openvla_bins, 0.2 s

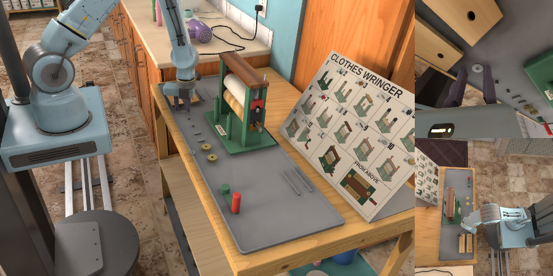R -73 -107 1212, -1 81 58, 98 12 -15, 30. Base. Camera 644, 1 -81 -58

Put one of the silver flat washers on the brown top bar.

128 131 130 128 128 128 108 128 128 128
